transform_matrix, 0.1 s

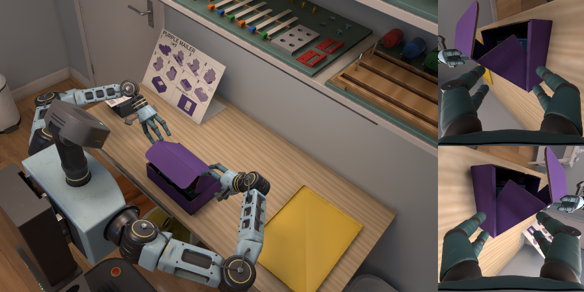R 462 -156 938, 0 77 -64, -9 64 76, 79, tips 19 -48 131, 19 48 131, -19 48 131, -19 -48 131. L 459 142 939, 1 -76 -65, 8 64 -76, 80, tips 19 48 131, 19 -49 131, -19 -48 131, -19 48 131. Base. Camera -202 -689 2031, 53 43 -73, 69 -72 8
right matrix: -0.996 -0.092 -0.004 0.462 -0.062 0.638 0.767 -0.156 -0.068 0.764 -0.641 0.938; gripper: 0.079; thumb: 0.019 -0.048 0.131; index: 0.019 0.048 0.131; middle: -0.019 0.048 0.131; ring: -0.019 -0.048 0.131
left matrix: -0.996 0.083 0.012 0.459 0.044 0.644 -0.764 0.142 -0.071 -0.761 -0.645 0.939; gripper: 0.080; thumb: 0.019 0.048 0.131; index: 0.019 -0.049 0.131; middle: -0.019 -0.048 0.131; ring: -0.019 0.048 0.131
base: 0.000 0.000 0.000

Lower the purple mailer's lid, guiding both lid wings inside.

right matrix: -0.999 -0.046 -0.008 0.472 -0.036 0.641 0.767 -0.176 -0.030 0.766 -0.642 0.953; thumb: 0.019 -0.047 0.131; index: 0.019 0.047 0.131; ring: -0.019 -0.049 0.131
left matrix: -0.999 0.037 0.008 0.469 0.018 0.645 -0.764 0.162 -0.033 -0.763 -0.645 0.953; gripper: 0.079; index: 0.019 -0.048 0.131; middle: -0.019 -0.049 0.131
